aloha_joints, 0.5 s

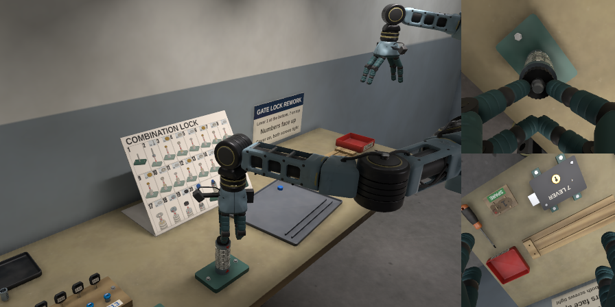R joints 146 33 -125 82 134 -98 -26, 471 -199 379, 0 0 -100, 44 90 0, 112, tips 19 -66 131, 19 66 131, -19 66 131, -19 -66 131. L joints 64 86 -64 72 -92 89 -51, 408 609 116, 0 1 -100, 79 -61 0, 13, tips 19 15 129, 19 -15 129, -19 -5 126, -19 5 126. Torso joints 660. Base. Camera -143 1153 660, 66 -64 -39, -69 -72 2
[1.121, 1.494, -1.119, 1.259, -1.610, 1.557, -0.896, 0.12, 0.019, 0.015, 0.129, 0.019, -0.015, 0.129, -0.019, -0.005, 0.126, -0.019, 0.005, 0.126, 2.544, 0.571, -2.189, 1.434, 2.331, -1.705, -0.453, 1.00, 0.019, -0.066, 0.131, 0.019, 0.066, 0.131, -0.019, 0.066, 0.131, -0.019, -0.066, 0.131, 0.660, 0.000, 0.000, 0.000]

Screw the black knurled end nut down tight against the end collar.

[1.100, 1.498, -1.116, 1.242, -1.597, 1.545, -1.289, 0.00, 0.018, -0.006, 0.119, 0.019, 0.016, 0.111, -0.019, 0.015, 0.113, -0.019, -0.015, 0.113, 2.542, 0.566, -2.189, 1.428, 2.332, -1.706, -0.453, 1.00, 0.019, -0.066, 0.131, 0.019, 0.066, 0.131, -0.019, 0.066, 0.131, -0.019, -0.066, 0.131, 0.660, 0.000, 0.000, 0.000]
